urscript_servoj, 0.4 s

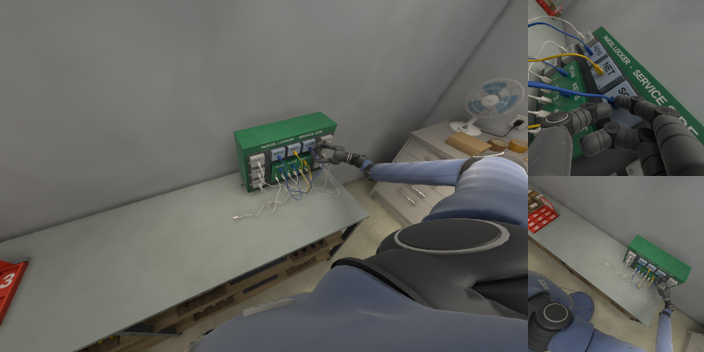R joints 35 74 -80 73 47 48 127, 762 -636 271, 70 71 4, 41 -44 80, 0, tips 0 -18 169, 15 7 173, -15 -25 119. Torso joints 931. Base. Head -24 47. Camera 126 -44 926, 62 -27 -73, -40 -92 -1
servoj([0.6118, 1.2962, -1.3886, 1.2766, 0.8145, 0.8455, 2.2188])
rq_move(255)
set_thumb([0.000, -0.018, 0.169])
set_index([0.015, 0.007, 0.173])
set_middle([-0.015, -0.025, 0.119])
set_torso([0.931])
set_base([0.000, 0.000, 0.0000])
set_head([-0.4121, 0.8187])

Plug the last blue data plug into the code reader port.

servoj([0.6154, 1.2922, -1.3881, 1.2766, 0.8098, 0.8383, 2.2144])
rq_move(254)
set_thumb([0.000, -0.002, 0.168])
set_index([0.015, -0.017, 0.159])
set_base([0.000, 0.000, 0.0002])
